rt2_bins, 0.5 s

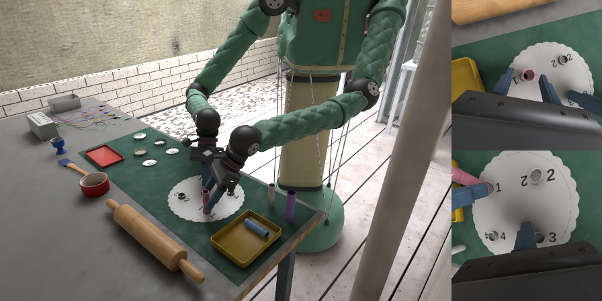R 718 -480 18, 48 0 -88, -43 -87 -23, 0. L 844 -455 51, 18 -51 -84, -94 -34 0, 53. Camera 1525 -331 595, -87 -9 -49, -9 100 -2

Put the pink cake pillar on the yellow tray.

0 128 127 128 128 128 128 255 130 124 122 128 129 128 132
